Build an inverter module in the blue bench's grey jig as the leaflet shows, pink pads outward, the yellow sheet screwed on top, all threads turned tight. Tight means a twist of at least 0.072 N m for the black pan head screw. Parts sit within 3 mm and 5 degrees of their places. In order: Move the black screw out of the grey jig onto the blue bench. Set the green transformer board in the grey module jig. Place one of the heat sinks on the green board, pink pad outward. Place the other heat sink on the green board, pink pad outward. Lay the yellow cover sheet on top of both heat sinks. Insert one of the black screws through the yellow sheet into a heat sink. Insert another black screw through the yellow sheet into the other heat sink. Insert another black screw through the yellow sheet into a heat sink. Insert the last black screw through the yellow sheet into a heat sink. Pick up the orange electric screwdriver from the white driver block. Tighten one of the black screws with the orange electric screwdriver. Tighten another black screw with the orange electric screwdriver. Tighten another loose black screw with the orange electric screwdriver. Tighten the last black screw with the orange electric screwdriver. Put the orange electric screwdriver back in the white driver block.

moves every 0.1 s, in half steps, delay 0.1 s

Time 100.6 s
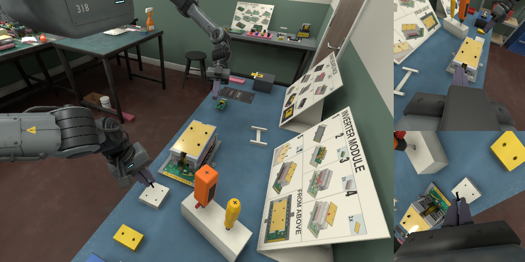C540 R471622339539591512420540456008e391532280 L522601424487550414401500516000e487537538

R533462557557566469500
R533462555562562472500e476526517
R533462555568558473500e483536522
R533462557572554473500e486550530
R530464560576548474500
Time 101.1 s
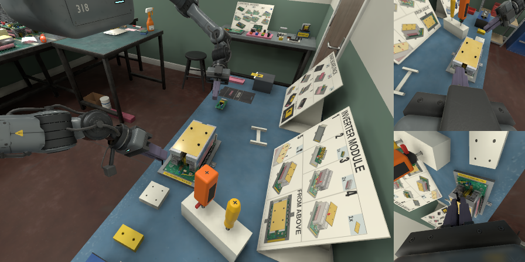C540 R481611354572566522431563536008e383537284 L522601424487550414401500516000e487537538

R532462565580542474500
R533460569582534476500
R535460573580528478500
R533470571567520483500
R526484562550510488500
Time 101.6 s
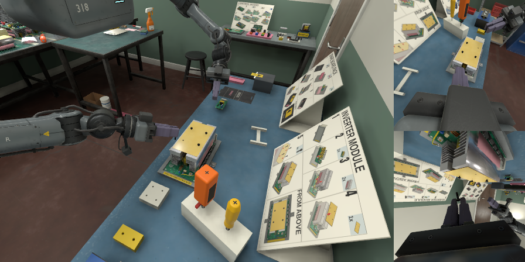C540 R490600372592528527466523591008e381556298 L522601424487550414401500516000e487537538

R515504536529504494500
R506518513512502498500e510518517
R502516502e507508505
Re504502501
hold
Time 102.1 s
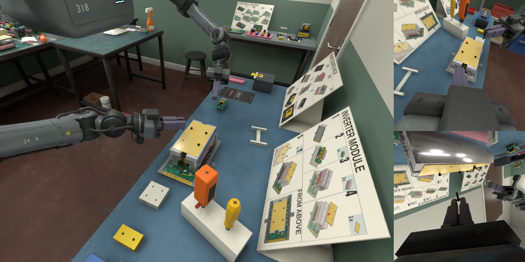C540 R494600381595516527472500596008e384565306 L522601424487550414401500516000e487537538

hold
R498502500
hold
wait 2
R500528500504500497500
R500554500507500495500
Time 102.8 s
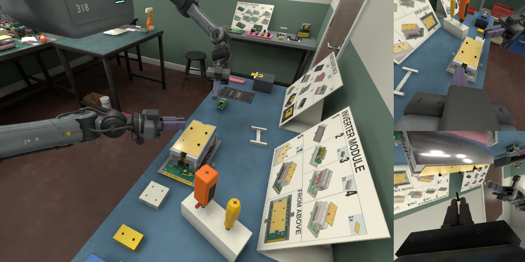C540 R494601381595516528472500596008e384565306 L522601424487550414401500516000e487537538

R500554500
R500542500
R500528498
R500516500
R500510502
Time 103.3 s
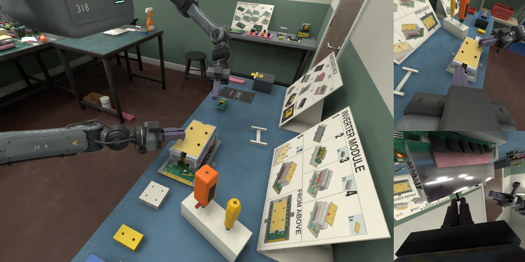C540 R494612381595513528472498596008e384568311 L522601424487550414401500516000e487537538

R500510500
hold
hold
hold
R500504500
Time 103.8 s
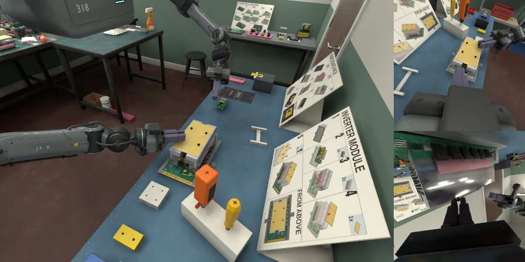C540 R494614381595513528472498596008e384569312 L522601424487550414401500516000e487537538

R500508500500500500511
hold
hold
hold
hold
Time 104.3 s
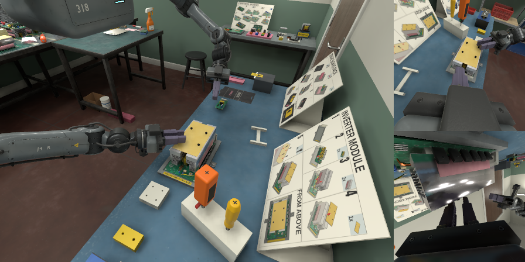C540 R494615381595513528472498596019e385569312 L522601424487550414401500516000e487537538

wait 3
R498484500 L495486489498502500500
R494466497496500501500 L488474472496504501500
R492456483481498506500 L473486442494508503500
R492450469466494512540e499454443 L461506416490514503500
R501444450447488517540e510436425 L453522399485520504500
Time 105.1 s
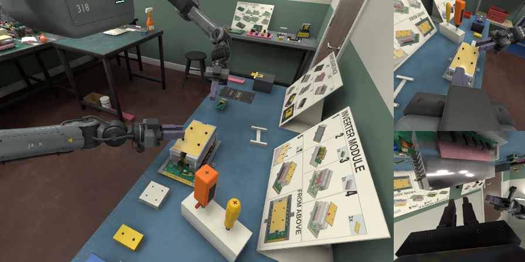C540 R493608379594519528471506595019e383566308 L518598415482547413402499520000e488540535

R512442439430480523540 L451532397483522504500
R518448438422470526540 L453540399483522504500
R520456442424464528540 L456544407485518504500
R517468448436466526534 L468538433492512503500
R514478457449468521500 L483532463496506501500
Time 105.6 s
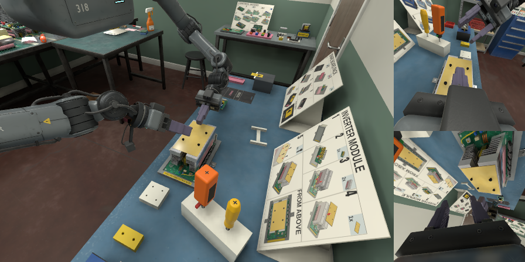C540 R496594363579556524444552564057e390546288 L505608388464532413408500538000e492561512

R513482463455470520500 L490530481498504500500
R513482463459468521500 L493524489
R515484460461464523500 L497518494500500500500
R516486458462462525500 L500518500
R516482452458454531500e607458500 L502516502
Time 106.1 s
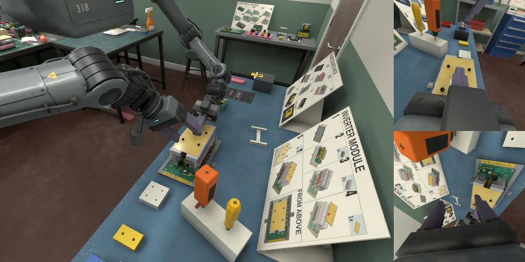C540 R499589352559578518420557518070e407534281 L503615384462531413409500541000e493565505

R520480442453442538500e618448507 L500514500
R525476431456434543500e614426511
R526476427462430545500e605400514 L500506502
R527478421470434542500e592394520
R531482421479440540500e577394526
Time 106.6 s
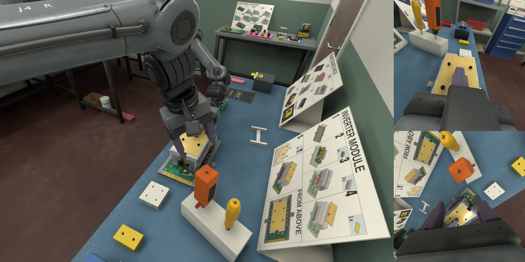C540 R505583334521598506416521450070e434516282 L503617384462530413409501540000e492565504

R527492435486456530500e561420528
R520500454492474517500e537452523
R509506477497488508500e517472510
R503504492e507478507
Re502490502
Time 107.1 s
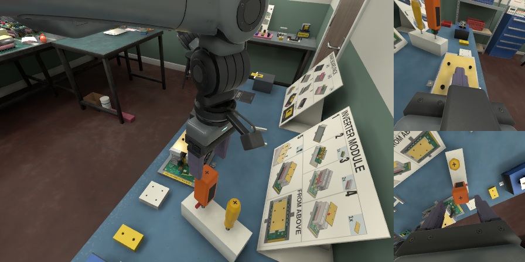C540 R510582321500600500432500427070e447497287 L503617384462530413409501540000e492565504

R500500500500500500500
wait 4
R500500502
R498500502
R498500502
hold
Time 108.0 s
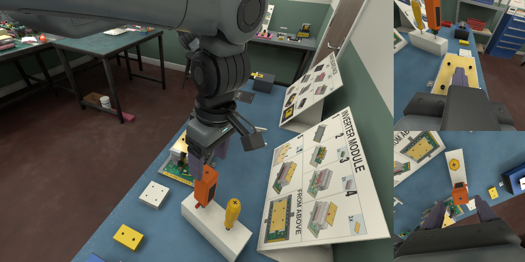C540 R510582321500600500432500427070e448496287 L503617384462530413409501540000e492566504

hold
R498522500500498500500e502500500
R498546498500496500500e504502503 Le502498500
R498558498e509500507
R498560500e509508505 L500506502
